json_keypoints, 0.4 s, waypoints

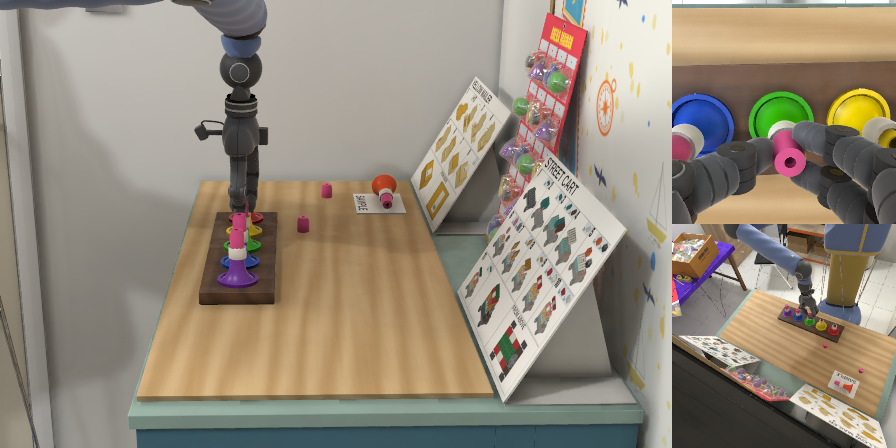R 638 -189 122, 0 7 -100, 30 95 7, 9, tips 0 -17 175, 15 15 177, -15 15 177. Base. Camera 315 -2031 695, 25 92 -31, 96 -26 1
{"arm": {"points": [638.4, -197.0, 241.4, 633.9, -202.5, 120.7, 642.8, -174.5, 122.6], "thumb": [0.0, -16.9, 174.9], "index": [15.2, 15.0, 177.0], "middle": [-15.2, 14.9, 176.9]}, "base": [0.0, 0.0, 0.000]}

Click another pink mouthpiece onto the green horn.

{"arm": {"points": [638.1, -196.8, 242.2, 632.8, -204.4, 121.4, 643.0, -172.5, 123.6], "thumb": [0.0, -19.7, 175.4], "index": [15.2, 17.6, 177.6], "middle": [-15.2, 17.4, 177.1]}}
